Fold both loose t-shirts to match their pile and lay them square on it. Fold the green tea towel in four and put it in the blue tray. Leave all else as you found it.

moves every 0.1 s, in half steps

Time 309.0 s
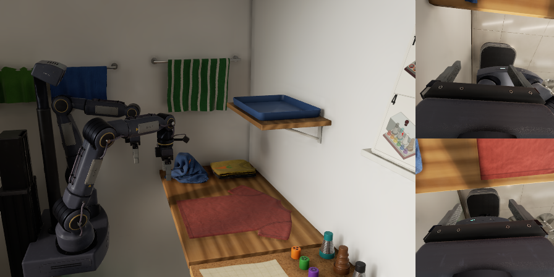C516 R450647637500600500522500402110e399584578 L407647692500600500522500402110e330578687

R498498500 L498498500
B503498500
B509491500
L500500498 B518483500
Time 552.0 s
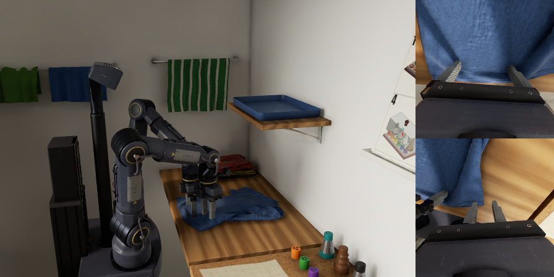C516 R494664576500600503564502423033e435581528 L476679617500600500522500402109e424580659

R496500502512472499500
R498498500510472499500
R498498500510470499500
R496500502512470499500
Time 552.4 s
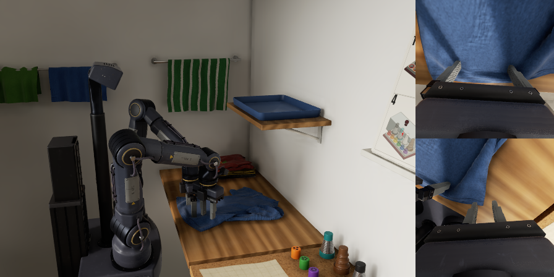C516 R494664576499599511579508439033e433582527 L476679617500600500522500402109e423580659

R494502501512470499500
R496500502512472499500
R496500500512472499500
R496502500512470497500
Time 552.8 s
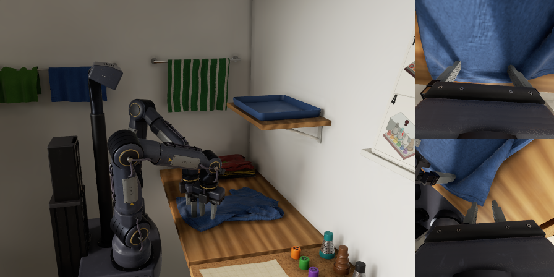C516 R493665576496598520590512459033e432582526 L476679617500600500522500402109e423580659

R494502501512470497500
R494502501510470499500
R494502501510470499500
R496502502512472499500
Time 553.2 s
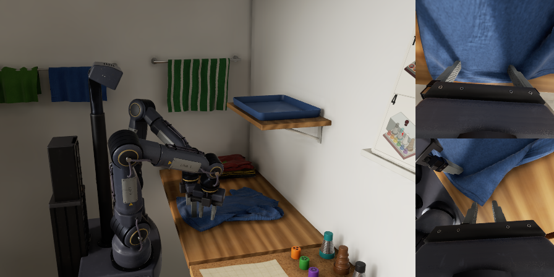C516 R492665576492596526597514479033e432582526 L476679617500600500522500402109e423580659

R494502501512470499500
R494504501512470499497
R494504501510470499500
R496504502510470499500
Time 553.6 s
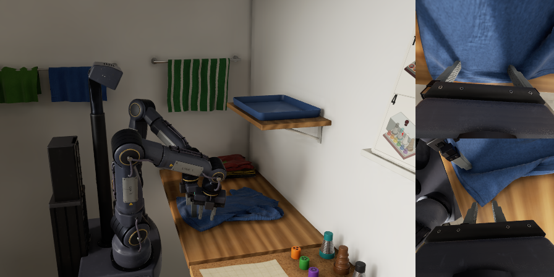C516 R491667576485593533599514505033e434582527 L476679617500600500522500402109e423580659

R496504502512470497500
R494506501512470497500
R494506501512470499500
R494506503512472499500
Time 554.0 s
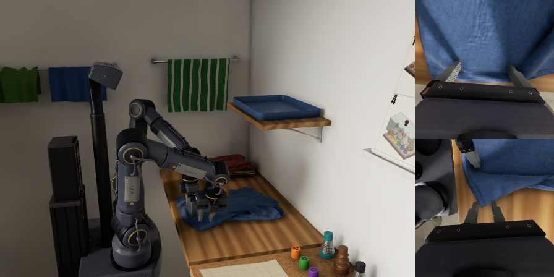C516 R491668576478590537595512528030e437582529 L476679617500600500522500402109e423580659

R494508503512472497500
R491514505514472497500
R491524509517474496500
R491530511517478496500
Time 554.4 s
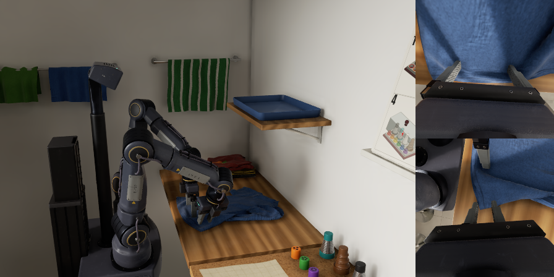C516 R489671578472586542588506548030e442582531 L476679617500600500522500402109e423580659

R493528511513482495500
R495522510508486497500
hold
R496502502
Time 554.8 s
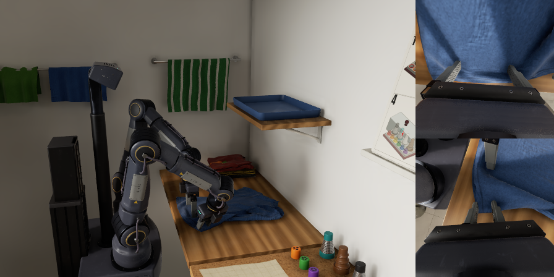C516 R489676579468584544582501557030e446582533 L476679617500600500522500402109e423580659

hold
hold
hold
R500500500
R498502500
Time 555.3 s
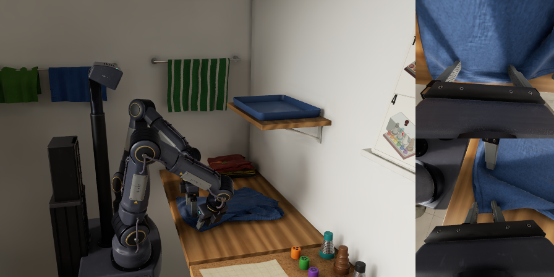C516 R488676579469584544582500557030e446582533 L476679617500600500522500402109e423580659

R498504500
R498504500
R498504500
R498504502500500498492
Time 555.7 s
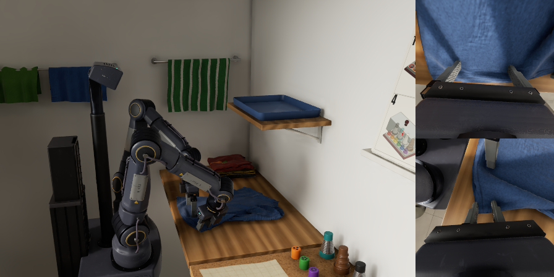C516 R488677579469584545582500557030e446582533 L476679617500600500522500402109e423580659

R498504502
R498504500
hold
R498504502500500500500
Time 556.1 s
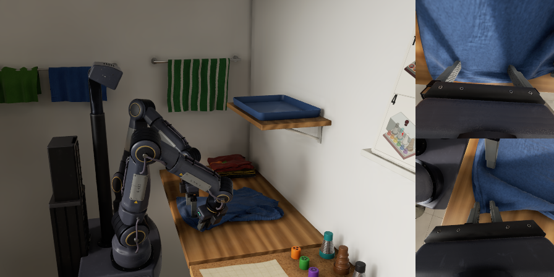C516 R488677579469584545582500557022e446582533 L476679617500600500522500402109e424580659

hold
R498504502500500500496
R500502502
R502504504500500498494
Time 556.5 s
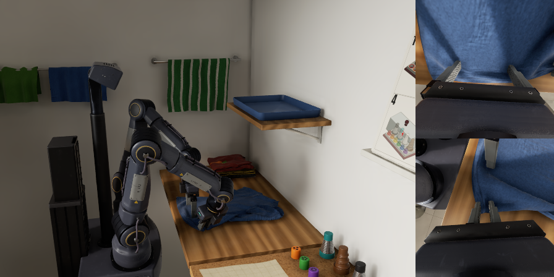C516 R489677579469584545582500557013e447582534 L476679617500600500522500402109e424580659

R504504504
R504502504500500500496
R504504504
R504504504498500500497
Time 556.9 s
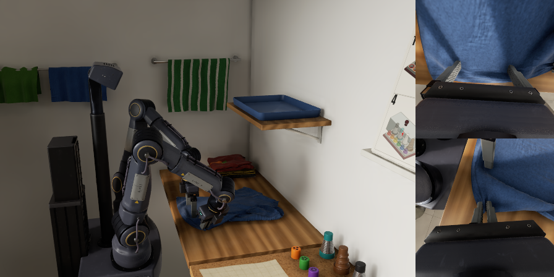C516 R490677580469584545582500557003e448582534 L476679617500600500522500402109e423580659

R504504504
R503502506500498498497
R503502506
R504504504
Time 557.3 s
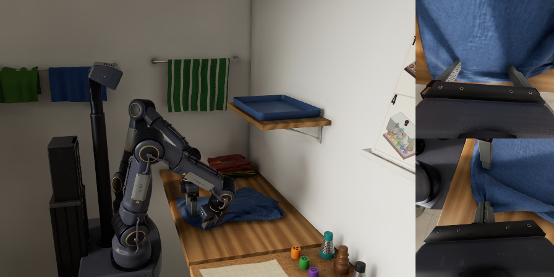C516 R491678581468584545582500557002e449583535 L476679617500600500522500402109e423580659

hold
hold
R500504502
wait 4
R496500498500504500500
R494496495500510500500
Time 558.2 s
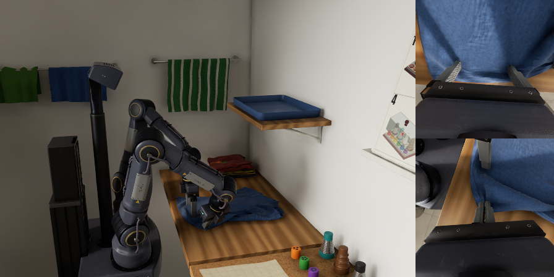C516 R491677581469584545582500557002e449583535 L476679617500600500522500402109e423580659

R489494491500514498500
R485490488498516498500
R483488486498518500500
R483492486500520500500
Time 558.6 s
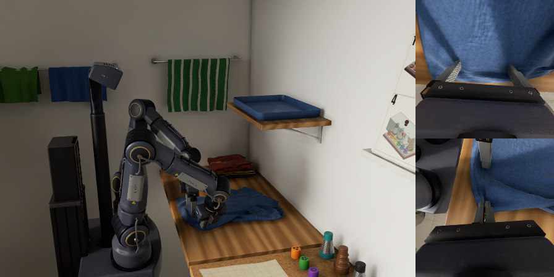C516 R488676578475584548589500547002e442582531 L476679617500600500522500402109e423580659

R483494486500522500500
R483496488500522500500
R481498488500522500500
R481498488500520500500
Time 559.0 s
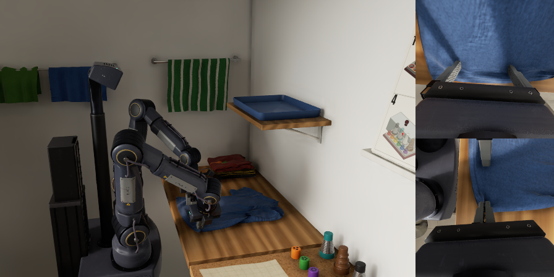C516 R485675575483584552595500531002e433582526 L476679617500600500522500402109e424580659

R485498490500516500500
R489500493500512500500
hold
R498498500500502500500
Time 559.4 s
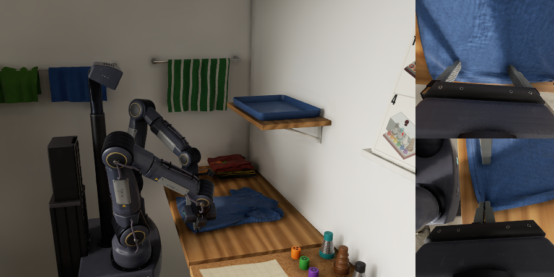C516 R483675574488584553597500523002e428583524 L476679617500600500522500402109e424580659

hold
hold
R492500501494504499500 L496492502
R488500501488506499500 L496482502
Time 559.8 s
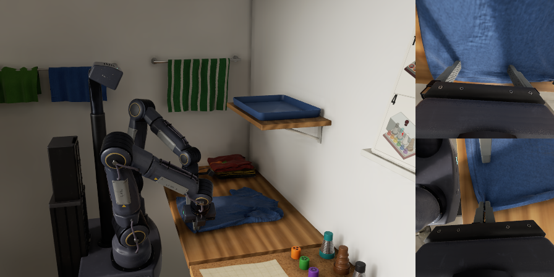C516 R482675574489585551598500521002e427583523 L476677617500600500522500403110e423580659

R484498502484510496500 L498470502
R481500504480512496500 L500460504500500500495
R487498505476510496500 L501460514500494500500
R493494505476504496500 L501466528500488500492
